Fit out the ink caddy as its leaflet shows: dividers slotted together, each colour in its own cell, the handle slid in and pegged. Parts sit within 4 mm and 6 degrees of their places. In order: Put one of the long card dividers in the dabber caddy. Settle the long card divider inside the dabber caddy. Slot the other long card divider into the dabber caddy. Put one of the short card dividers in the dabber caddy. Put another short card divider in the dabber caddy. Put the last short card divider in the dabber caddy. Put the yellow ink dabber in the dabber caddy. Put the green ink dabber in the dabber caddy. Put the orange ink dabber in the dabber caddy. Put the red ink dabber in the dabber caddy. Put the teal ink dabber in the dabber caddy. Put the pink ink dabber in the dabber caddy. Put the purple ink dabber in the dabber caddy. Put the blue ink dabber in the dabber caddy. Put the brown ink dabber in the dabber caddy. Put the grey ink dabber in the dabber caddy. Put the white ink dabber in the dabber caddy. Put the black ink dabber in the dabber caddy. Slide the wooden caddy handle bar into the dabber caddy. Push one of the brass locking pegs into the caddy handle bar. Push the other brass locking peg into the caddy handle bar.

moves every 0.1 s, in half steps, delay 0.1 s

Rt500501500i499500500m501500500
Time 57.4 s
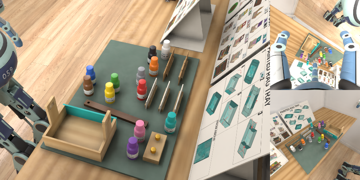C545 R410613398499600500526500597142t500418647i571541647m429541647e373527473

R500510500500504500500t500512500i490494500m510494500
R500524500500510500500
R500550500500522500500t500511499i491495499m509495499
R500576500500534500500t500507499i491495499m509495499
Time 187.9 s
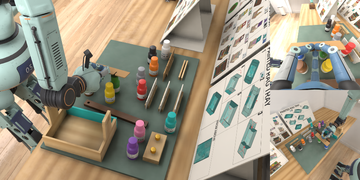C545 R475674448540537584570546446003t500490646i507502645m492506646e435571425

R500454500494500503500
R500462500483500508500
R501478501473498515500
R501488501468498516500
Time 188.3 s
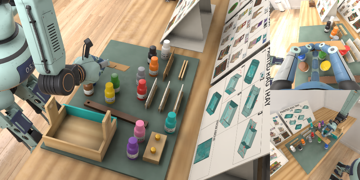C545 R475667448538549579568544440003t500490646i507502645m492506646e431559433

R501490501466500516500
R501490501466500516500
R501490504466500516500
R503490503467500517500t500503498i496500498m505496497
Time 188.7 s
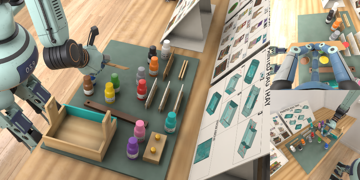C545 R475666448530571563563535430003t500490646i507502645m492506646e427548445

R503490503467500517500t500503499i497500499m504497498
R501490504466500516500
R501490504466500516500i496500499
R501490504467500517500t500504498i495500498m505496497
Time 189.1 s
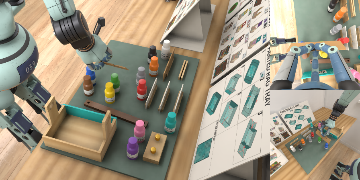C545 R475664448520588543559524423003t500490646i507502645m492506646e423541457

R503492503467500517500
R503492503466500516500t500503498i497500498m504496497
R501492504467500514500t500502499i498501499m503497498
R501492504468500516500
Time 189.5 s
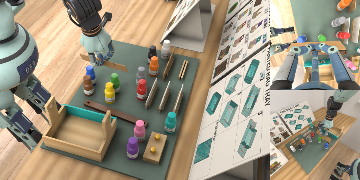C545 R475663448509598519557511419002t500490646i507502645m492506646e420537465

R501494504470500515500i497500499m504497498
R503496503476500512500
R501496501484500507500
R500498500493500504500
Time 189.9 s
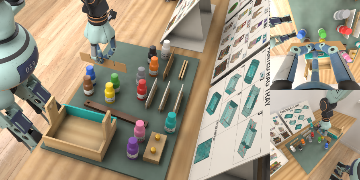C545 R475662448501600501557501418003t500490646i507502645m492506646e420536470

hold
hold
hold
hold
R500486500
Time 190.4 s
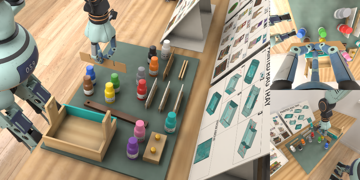C545 R475662448500600500557500418003t500490646i507502645m492506646e420536470

R500470497
R496448487499502501500
R491438470497504503500
R482454440496506501500t500503498i496500498
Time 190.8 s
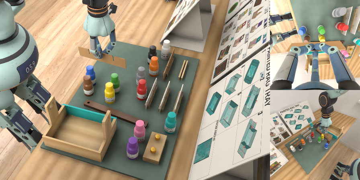C545 R474652445499600499556500417003t500490646i507502645m492506646e414533471

R477482417494508503500t500504498i495500498m505496497
R473496407494510505500i494499498m506495497
R475500406491510505500t500504498
R473502407491510505500i494499497
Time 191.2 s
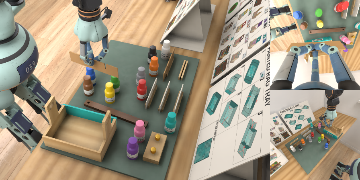C545 R469649425497600495550498413002t500490646i507502645m492506646e414534467

R473504407493510504500
R473514410491510503500
R476528419491508503500i495499498
R486558447494506503500
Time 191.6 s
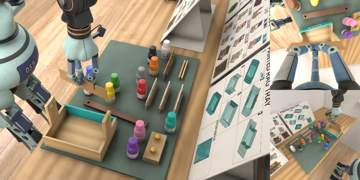C545 R463652406494599491544495410002t500490646i507502645m492506646e417537459

R495586477
R499594496
R500588500i495499497
R500566500
